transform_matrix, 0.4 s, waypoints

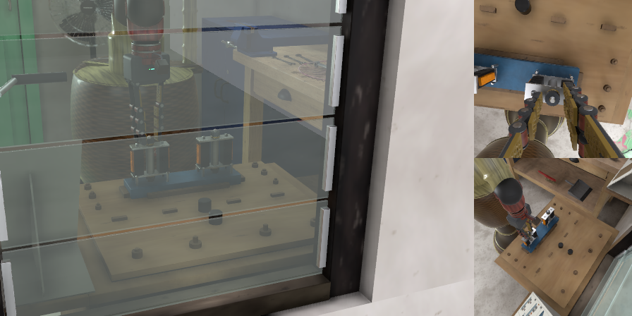R 473 -120 158, 1 0 -100, 12 -99 0, 31. Base. Camera 1772 -566 596, -84 43 -34, 45 89 2
matrix: 0.993 0.118 0.007 0.473 0.118 -0.993 0.004 -0.120 0.008 -0.004 -1.000 0.158; gripper: 0.031
base: 0.000 0.000 0.000

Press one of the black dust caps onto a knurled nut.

matrix: 0.991 0.136 0.006 0.477 0.136 -0.991 0.004 -0.117 0.007 -0.003 -1.000 0.172
